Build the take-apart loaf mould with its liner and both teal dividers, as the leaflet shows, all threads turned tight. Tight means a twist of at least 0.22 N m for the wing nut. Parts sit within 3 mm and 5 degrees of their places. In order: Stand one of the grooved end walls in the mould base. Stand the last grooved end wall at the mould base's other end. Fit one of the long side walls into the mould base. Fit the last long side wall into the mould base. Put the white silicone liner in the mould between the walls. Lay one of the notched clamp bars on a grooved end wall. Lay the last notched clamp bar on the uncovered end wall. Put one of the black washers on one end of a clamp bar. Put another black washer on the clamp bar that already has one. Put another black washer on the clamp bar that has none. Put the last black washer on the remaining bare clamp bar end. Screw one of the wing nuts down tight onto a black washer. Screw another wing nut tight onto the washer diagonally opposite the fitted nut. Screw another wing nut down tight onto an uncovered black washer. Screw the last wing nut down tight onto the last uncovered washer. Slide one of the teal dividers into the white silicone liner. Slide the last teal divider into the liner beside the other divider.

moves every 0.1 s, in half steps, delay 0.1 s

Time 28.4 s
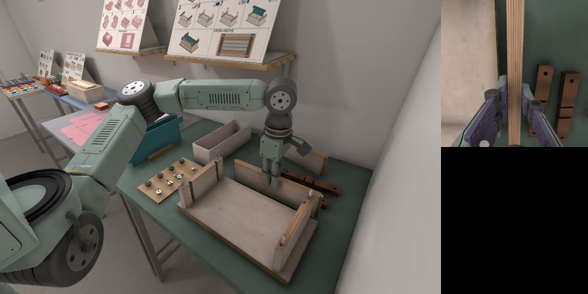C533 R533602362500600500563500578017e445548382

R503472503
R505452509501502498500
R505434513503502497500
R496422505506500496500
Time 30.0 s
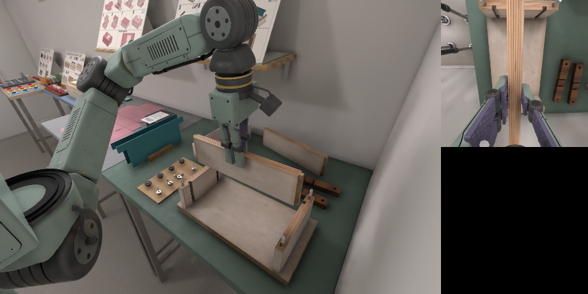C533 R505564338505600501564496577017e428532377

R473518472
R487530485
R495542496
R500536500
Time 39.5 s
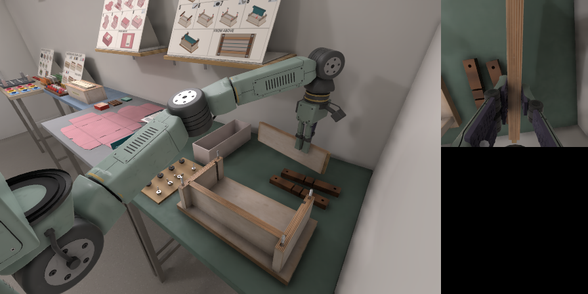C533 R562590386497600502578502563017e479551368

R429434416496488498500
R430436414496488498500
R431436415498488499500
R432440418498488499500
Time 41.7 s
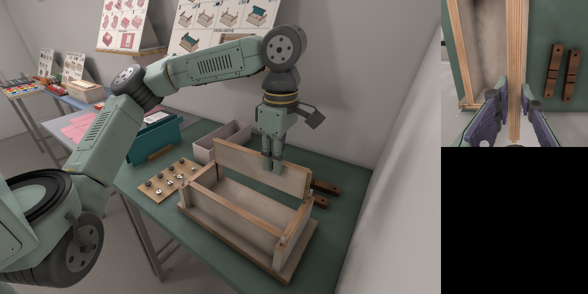C533 R528576345502600498564500577017e446538378

R499510502
R497510501
R497510501
R499510502
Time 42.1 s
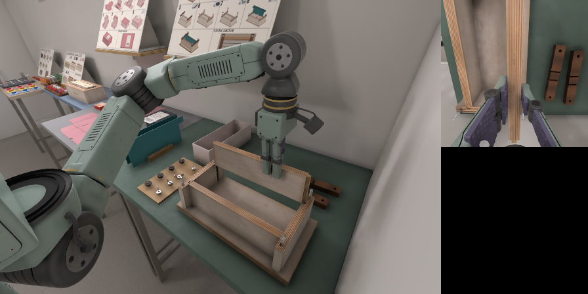C533 R528578345502600498564501577017e446539379

hold
R500500500
hold
hold
R501510498501500503500
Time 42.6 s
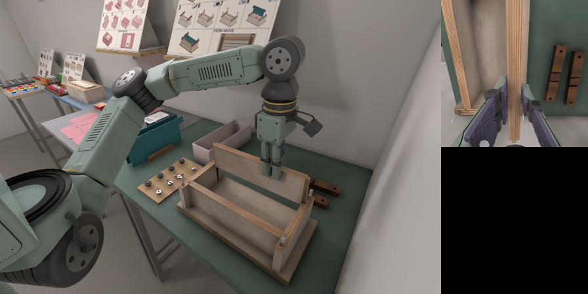C533 R528580345502600498564501577017e445540379

R503526497502500505500
R503542497505500504500
R501552498
R501556498502500501500
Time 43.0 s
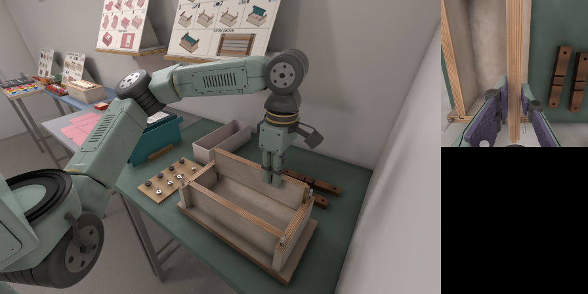C533 R529587345499600500564501577017e447541379

R500554500
R500538500
R500522500500500500514
R498510499
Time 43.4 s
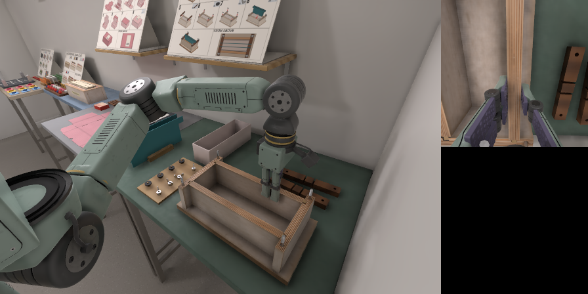C533 R529597344499600500564501577017e447546381

hold
R500500500
hold
hold
R500484500
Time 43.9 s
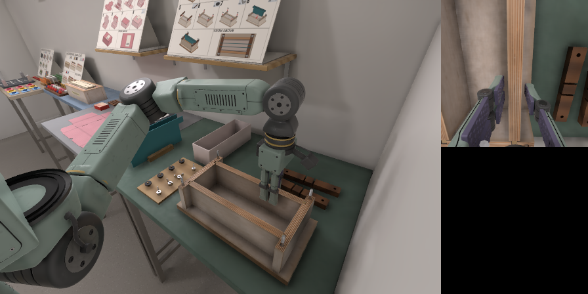C533 R529598344499600500564501577031e447547381

R500466500
R500444500
R500430500
R497436505500502500500
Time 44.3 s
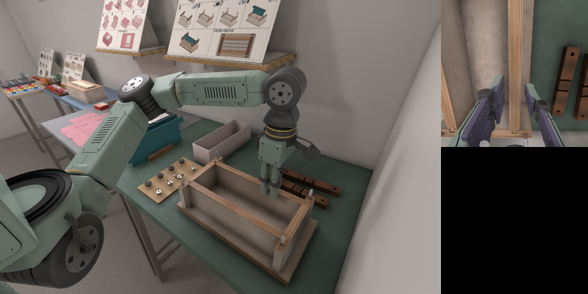C533 R529591344499600500564501577031e447544380

R494454513500508500497
R488470536503520499500
R476480562506534496500
R465488590510548493500
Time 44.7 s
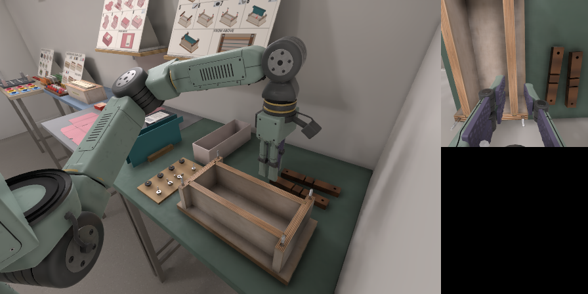C533 R527580348500600501570500572028e445540379

R458494610512560492500
R453502619516566494500e416520514
R450510622518568495500e411516507
R449516620519568498500e417530508
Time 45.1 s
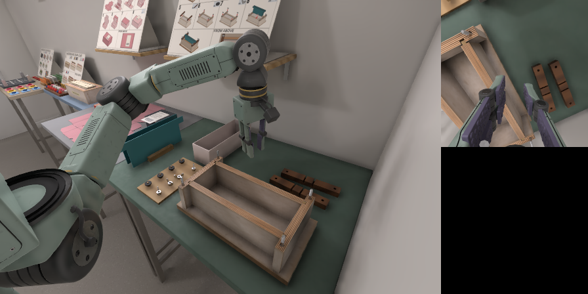C533 R518578371507599508593490535028e429545383

R447522623523570498500
R449524620524568500500
R448524621526568501500
R454522613525562503500
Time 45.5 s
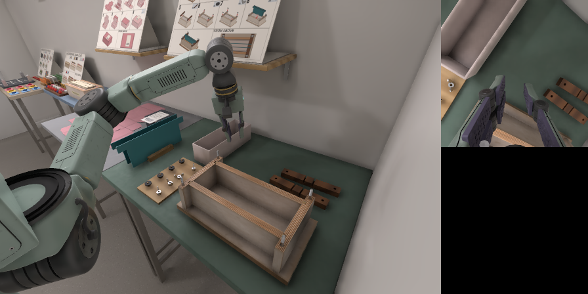C533 R506582398516597517598487482028e412554384

R460522600525556503500
R467520581521546503500
R475518563516534503500
R487518542512520503500
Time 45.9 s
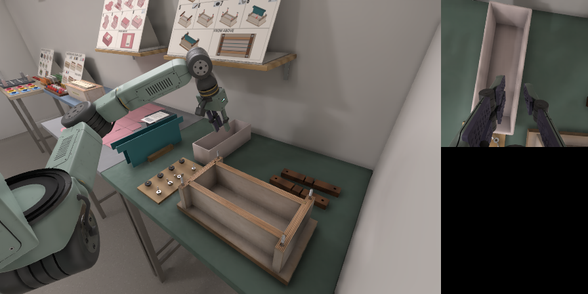C533 R497587420523594525582496442028e401562383

R496516522506510501500
R500508509
hold
hold
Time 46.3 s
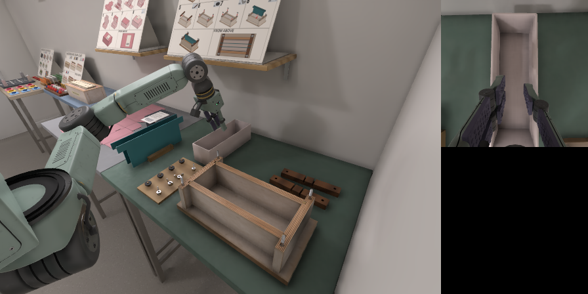C533 R495590426525593528575500434028e399564383

hold
R503512503502500501500
R507526508
R513540510500502500500
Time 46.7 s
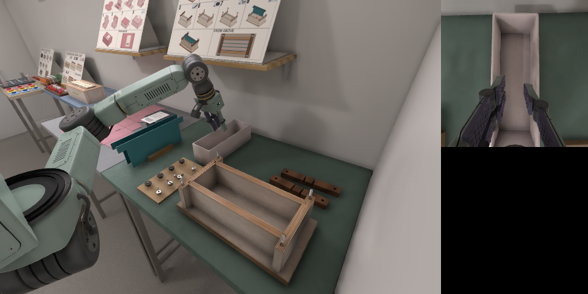C533 R495591427525593528575500434028e399564383

R514546513
R513548515
R514550513
R513548515
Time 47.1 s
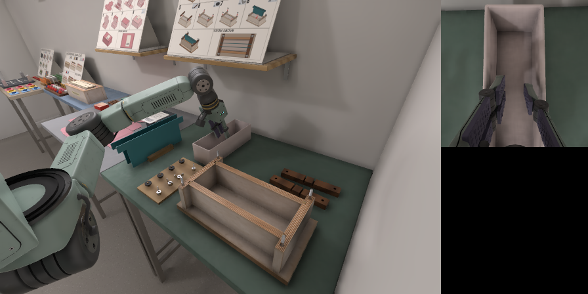C533 R498602430525593528574500433028e401569384

R512542512e509528504
R507532510
R505520504
R503508503
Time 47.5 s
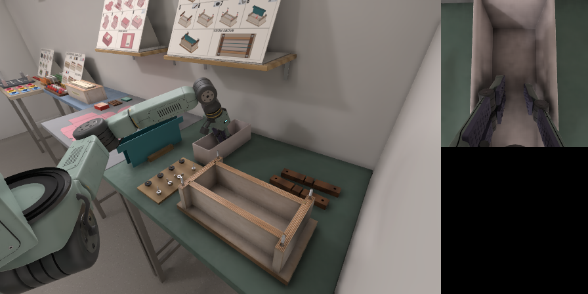C533 R500610432525593528574500433028e403574385

R502502501500500500516
hold
hold
hold
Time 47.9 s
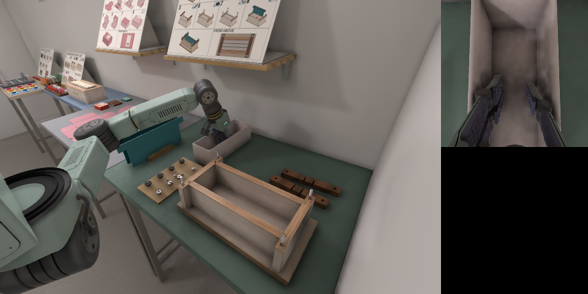C533 R501611433525593528574500433038e403575385

hold
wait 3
R498486499498498499500
R498468495497494497500
R493440486491482491500
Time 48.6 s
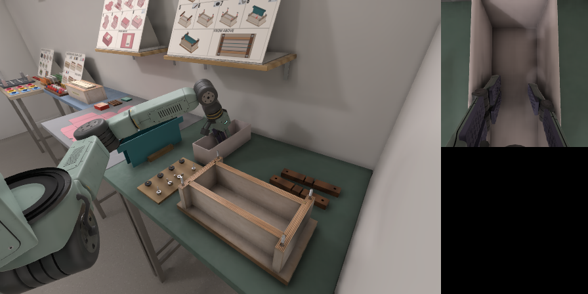C533 R501611433525593528575500433041e403575385

R488424474481470489500
R486410465472460489500
R489404453467452491500
R496416438470452499500
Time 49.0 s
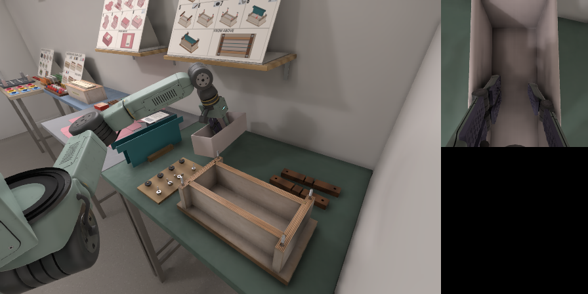C533 R498595427526594521587486452041e403568384

R500432423475452506500e517434492
R508448402482450511500e517418486
R513456382485444517500e529416485
R518464376491444520500e544422485
